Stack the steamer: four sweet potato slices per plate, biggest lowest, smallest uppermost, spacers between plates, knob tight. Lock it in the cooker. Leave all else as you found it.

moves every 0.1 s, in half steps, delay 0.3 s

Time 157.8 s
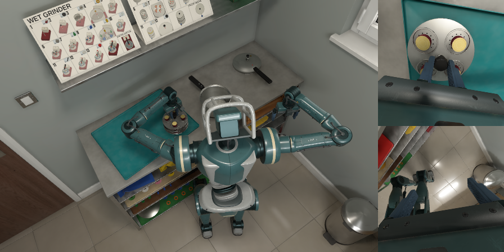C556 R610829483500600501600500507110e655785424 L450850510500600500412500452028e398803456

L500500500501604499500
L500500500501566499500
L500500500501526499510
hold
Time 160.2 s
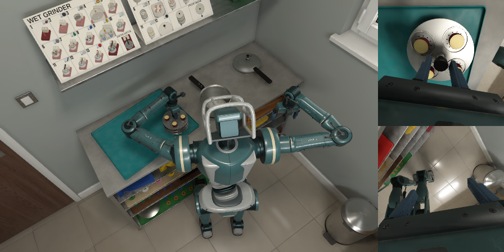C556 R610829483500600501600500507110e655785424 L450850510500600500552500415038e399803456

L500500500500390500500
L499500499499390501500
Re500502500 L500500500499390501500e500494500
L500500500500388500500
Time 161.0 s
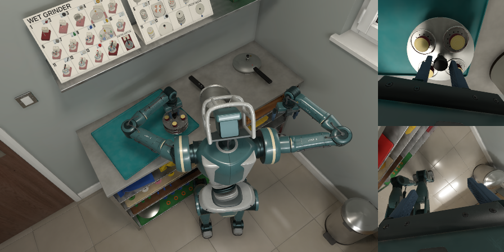C556 R610829483500600501600500507110e655785424 L450850511500600501583500556038e398802456

L500500500499390501500
L500500500500390500500
L500500500500396500500
L500500500500434500500
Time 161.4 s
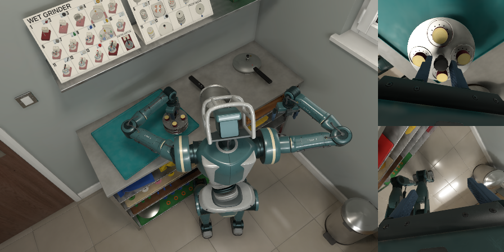C556 R610829483500600501600500507110e655786424 L450850510500600500527500596038e398802456

L500500500500474500500
hold
L500500500500500500462
hold
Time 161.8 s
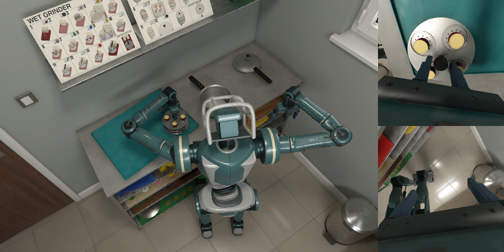C556 R610829483500600501600500507110e655786424 L450850510500600500459500591038e398802456

hold
L500500500
hold
hold
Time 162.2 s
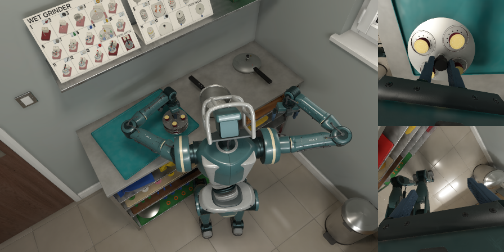C556 R610829483500600501600500507110e655786424 L450850510500600500458500591029e398802456

L500500500500546500500e501496501
L500500500500590500500
L500500500500608500500
L500500500500610500500
L500500500501612499500e500496497
L500500500501612499500
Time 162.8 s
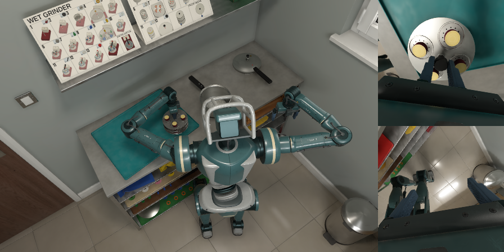C556 R610829483500600501600500507110e655786424 L450850510500600500489500599028e398802456

L500500500501610499500
L500500500501610499500
L501500501501610499500
L501500501501610499500e500500500
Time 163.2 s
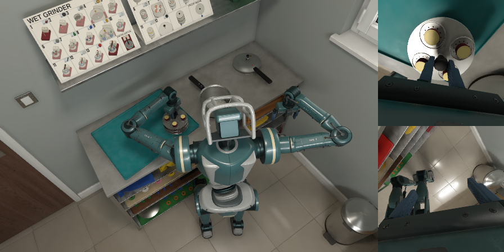C556 R610829483500600501600500507110e655786424 L450850510500600500564501577028e398802456

L501500501503612497500
L501500501501612496500
L500500500500612497500e500496494
L500500500500612497500
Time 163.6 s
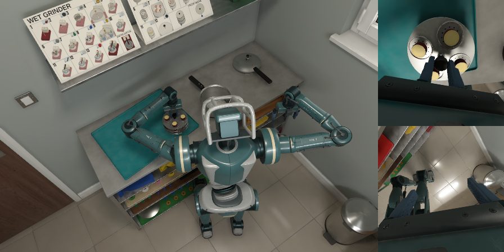C556 R610829483500600501600500507110e655786424 L450850510499600500600501508028e399803457

L500500500500610497500
L500500500500610497500
L501500499500610497500
L501500499499612499500e499500501
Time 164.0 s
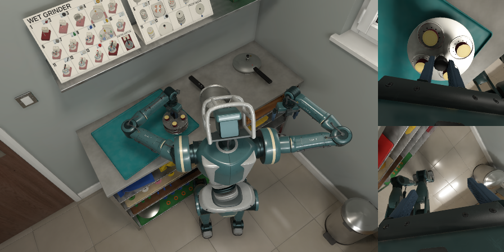C556 R610829483500600501600500507110e655786424 L450850510499600500574501433028e398802456

L500500500499612499500
L500500500499610499500
L500500500499610499500
L500500500500610500500e499498501
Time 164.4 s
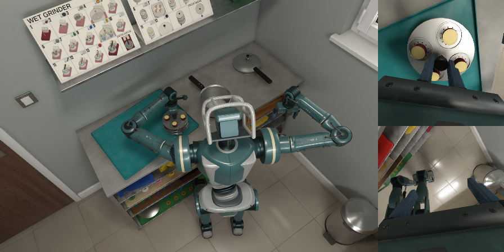C556 R610829483500600501600500507110e655786424 L450850510500600501503501400028e398803456

L500500500500612500500
L500500500500612500500
L500500500500612500500e499498501
L500500500501610499500
